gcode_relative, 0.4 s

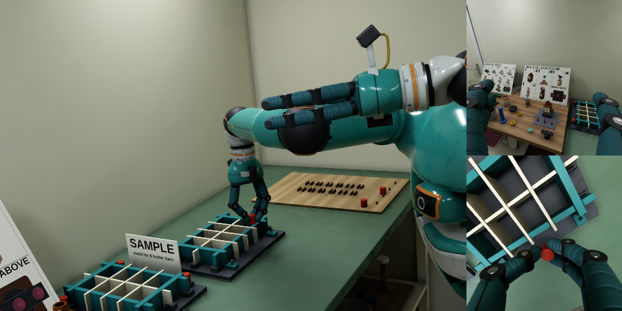R 397 -393 898, -1 0 -100, -98 -18 1, 5, tips 0 -10 145, 12 11 146, -12 13 146. L 512 169 1260, 86 -50 -7, -51 -86 -8, 126, tips 0 75 145, 12 -74 147, -12 -74 147. Base. Camera 789 851 1394, -27 -93 -25, -94 31 -11

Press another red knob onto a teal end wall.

T1 G91 G1 X62.3 Y60.1 Z-1.6 A0.3 B0.1 C3.4 S0.0
